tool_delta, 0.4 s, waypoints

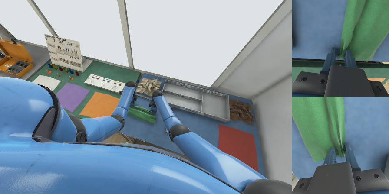R 67 876 368, -6 99 -16, 31 17 93, 26. L -124 876 451, -5 99 -16, -31 -17 -93, 26. Base. Camera 896, 0 86 51, 100 0 0

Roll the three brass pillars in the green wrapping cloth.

R494497472493500500500 L504501472507501496500 B500500500
